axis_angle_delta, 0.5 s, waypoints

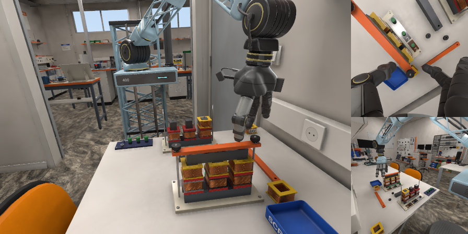R 768 360 210, -8 -9 -99, -75 66 0, 65, tips 0 -45 172, 30 123 159, 0 43 173, -30 123 158. Camera 1231 133 430, -94 7 -34, 9 99 -6

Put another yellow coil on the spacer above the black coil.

position: 5.1 8.8 -8.4; rotation: 0.02 -0.01 -1.00 31.4; gripper: 6.5; thumb: 0.0 0.0 0.0; index: 0.0 0.3 -0.3; middle: 0.0 0.0 0.0; ring: 0.0 0.1 -0.1
